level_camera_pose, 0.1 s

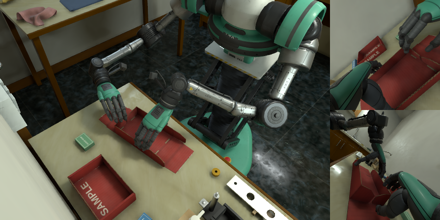R -156 745 625, 28 79 -54, 37 -61 -70, 54, tips 15 13 125, 21 82 126, 4 82 125, -13 82 122, -28 84 109. L -36 753 549, 0 100 -1, 72 1 69, 96, tips 16 19 119, 20 -116 118, 3 -113 122, -13 -110 120, -28 -107 100. Base. Camera 794, 1 75 66, 100 -1 0
R461686406528579446537439430054t500500500i500500500m500500500r500500500l500500500 L491688387500600499572501569096t500500500i500500500m500500500r500500500l500500500 B500500500

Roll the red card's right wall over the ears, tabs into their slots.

R451686412520579442526439426052i500499500m500499500r500499500l500499500 L491689388500600500572500569096t499490503i501505502m500508502r500506502l500499500
